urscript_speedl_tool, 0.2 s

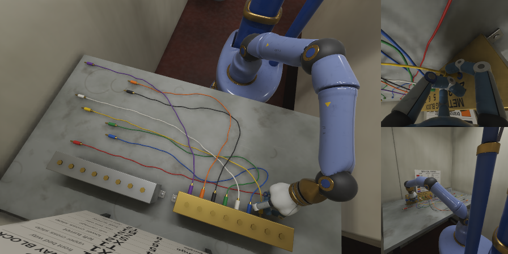R 242 632 -42, -37 90 -23, -18 -32 -93, 20, tips 0 28 101, 12 4 130, -12 4 130. Base. Camera 676, 2 94 35, 100 -2 0

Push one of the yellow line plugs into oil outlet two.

speedl(in_tool([0.009, 0.015, 0.000, -0.14, 0.02, -0.05]), a=5)
rq_move(247)
set_thumb([0.000, 0.000, 0.000])
set_index([0.000, 0.000, 0.000])
set_middle([0.000, 0.000, 0.000])
set_base([0.000, 0.000, 0.00])
